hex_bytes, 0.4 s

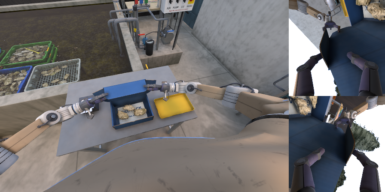R 10 502 371, -100 1 1, -1 -91 -42, 72, tips 0 -42 146, 0 47 147. L -225 500 308, 87 1 50, -21 91 36, 62, tips 0 36 145, 0 -43 147. Base. Camera 719, 0 85 52, 100 0 0

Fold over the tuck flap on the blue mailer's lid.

8097BB78CA6785789E4668007E67FF80082E80380384179259A83E76748D8008D980B800717809800800800
